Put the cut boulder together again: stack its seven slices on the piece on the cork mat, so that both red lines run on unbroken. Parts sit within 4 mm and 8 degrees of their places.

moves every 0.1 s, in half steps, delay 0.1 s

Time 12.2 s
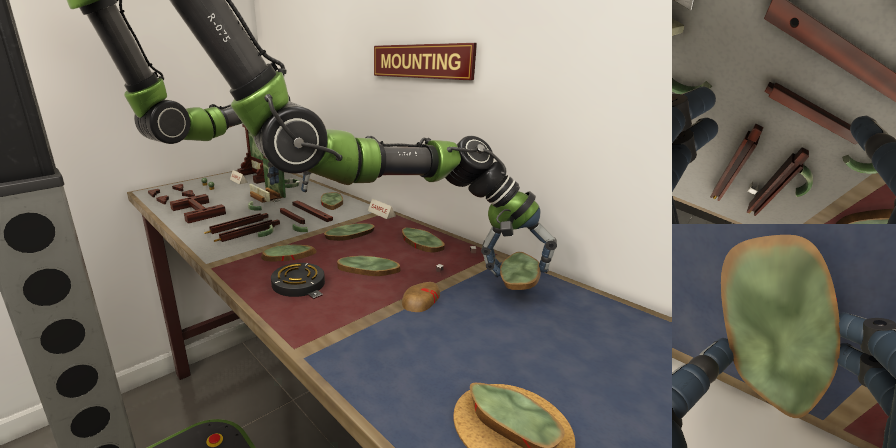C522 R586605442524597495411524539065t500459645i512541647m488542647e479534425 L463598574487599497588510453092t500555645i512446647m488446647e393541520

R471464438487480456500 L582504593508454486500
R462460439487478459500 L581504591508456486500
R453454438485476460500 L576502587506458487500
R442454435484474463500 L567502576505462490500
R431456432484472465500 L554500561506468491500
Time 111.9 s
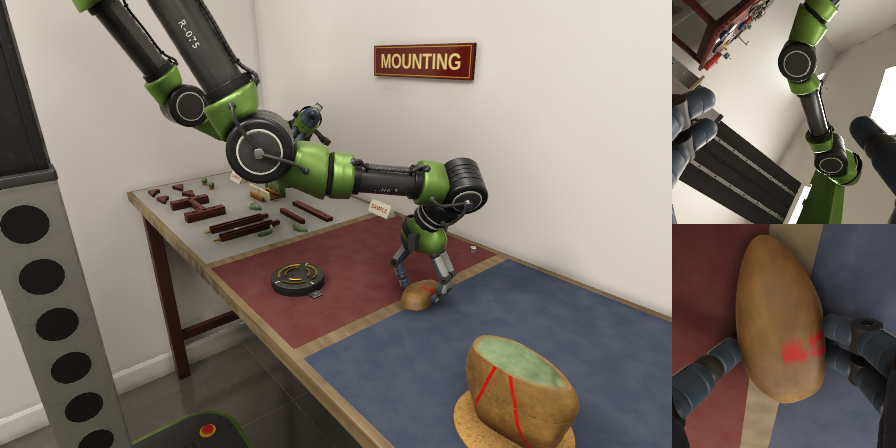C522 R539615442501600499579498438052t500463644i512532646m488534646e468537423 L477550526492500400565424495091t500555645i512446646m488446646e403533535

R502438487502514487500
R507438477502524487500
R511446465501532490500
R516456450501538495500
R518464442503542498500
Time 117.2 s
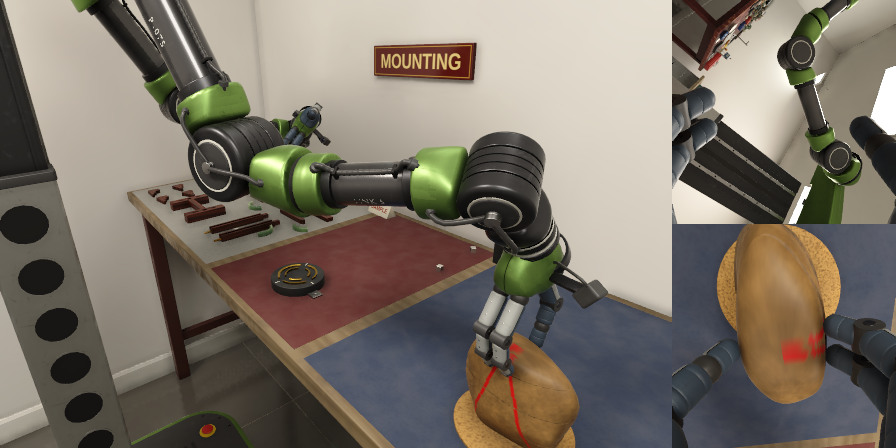C522 R552590361499600499416498445057t500461644i512535646m488536646e465536398 L476550526492500400565424495091t500555645i512446646m488446646e403533535

Rt500488500i500513500m500512500
Rt500485501i500518500m500516500
Rt500489501
Ri500508500
Rm500503500
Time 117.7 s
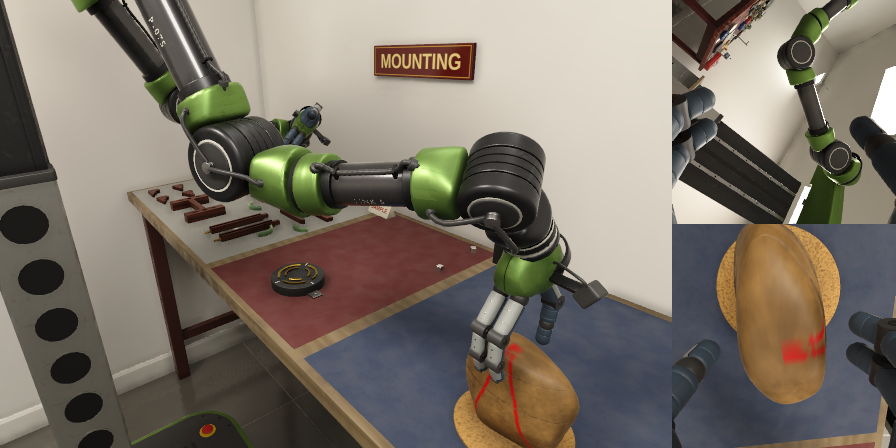C522 R552590361499600499416498445090t500445646i512553647m488553646e465536398 L476550526492500400565424495091t500555645i512446646m488446646e403533535

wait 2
R498490501
R498480501
R498462501
R496448500500502500500
R490430499496504498500
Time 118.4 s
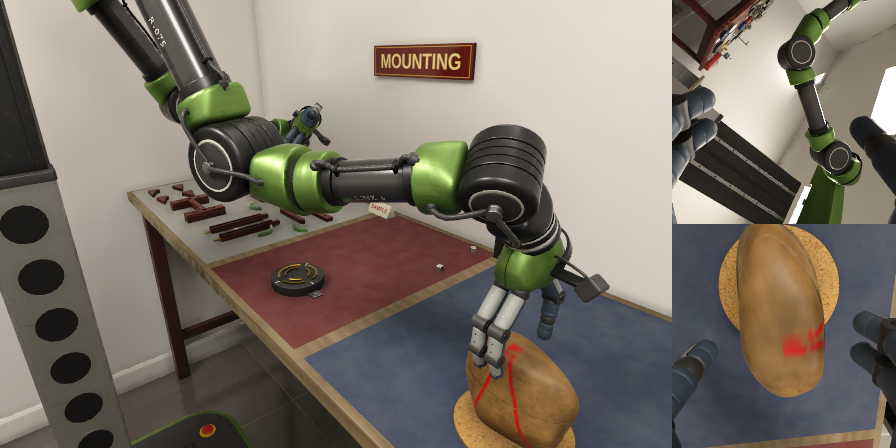C522 R552588361499600499416498445091t500445646i512554647m488554647e465536398 L476550526492500400565424495091t500555645i512446646m488446646e403533535

R485418498491508496500
R475410497485514495500
R469412495481518493500
R469426495484516493500
R475442497487514494500
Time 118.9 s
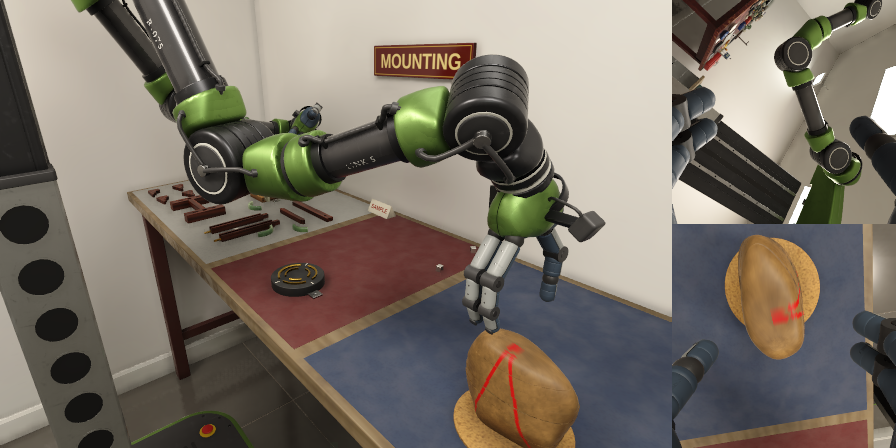C522 R549571360501600491412497452091t500445646i512554647m488554647e462538400 L476550526492500400565424495091t500555645i512446646m488446646e403533535

R485464498
hold
hold
hold
hold
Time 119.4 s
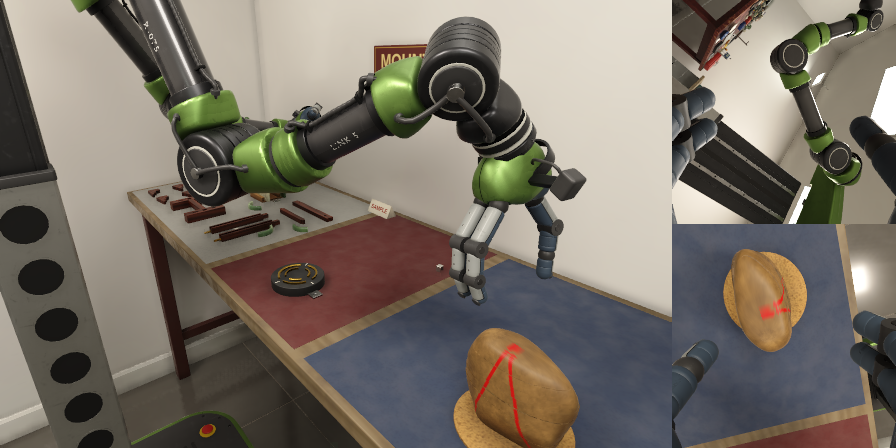C522 R547564360503599485410496457091t500445646i512554647m488554647e459539402 L476550526492500400565424495091t500555645i512446646m488446646e403533535

hold
hold
hold
hold
hold
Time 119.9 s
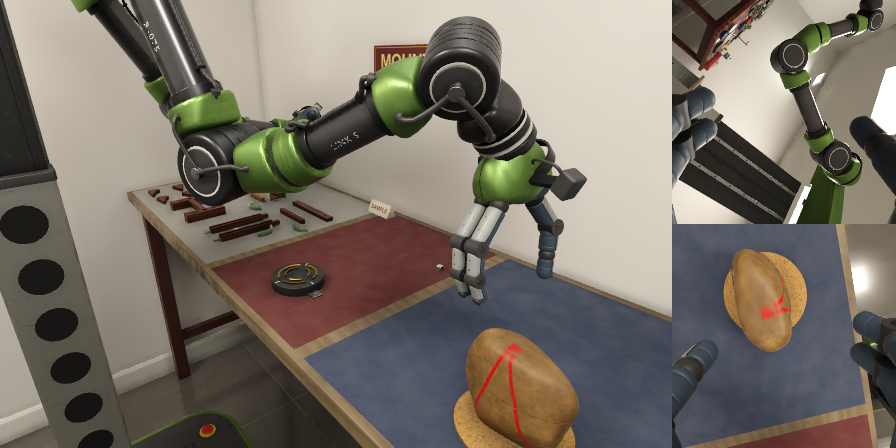C522 R547564360503599485410496457091t500445646i512554647m488554647e460539402 L476550526492500400565424495091t500555645i512446646m488446646e403533535

hold
hold
hold
hold
hold
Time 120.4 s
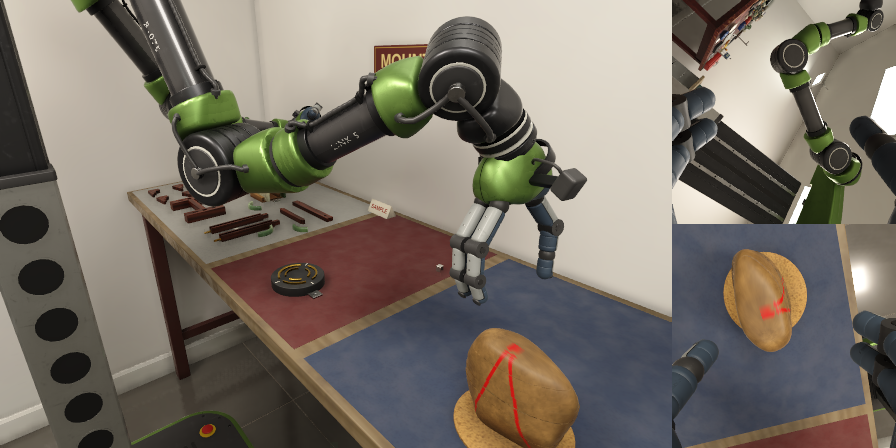C522 R547564360503599485410496457091t500445646i512554647m488554647e460539402 L476550526492500400565424495091t500555645i512446646m488446646e403533535

done
